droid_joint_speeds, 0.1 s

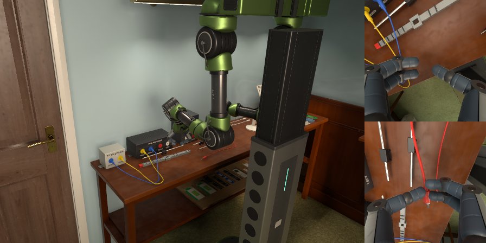R joints -23 -18 109 -11 -49 -164, 407 -102 95, 6 0 -100, -98 -20 -6, 1, tips 0 -8 126, 12 8 130, -12 12 131. L joints -1 -14 115 32 -111 60, 381 168 140, 22 3 -97, -57 -80 -16, 21, tips 0 20 130, 12 -18 131, -12 -18 131. Torso joints 789. Base. Camera -716 1005 820, 73 -58 -37, -61 -79 2

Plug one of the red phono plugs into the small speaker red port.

[0.28, -0.07, 0.46, -0.03, -0.38, -0.03, 1.00, 0.000, 0.020, -0.030, 0.000, -0.020, -0.020, 0.000, -0.010, -0.020, -0.76, 0.32, -0.45, 0.05, 0.03, 0.13, 0.84, 0.000, 0.000, 0.000, 0.000, 0.000, 0.000, 0.000, 0.000, 0.000, 0.000, 0.000, 0.000, 0.00]
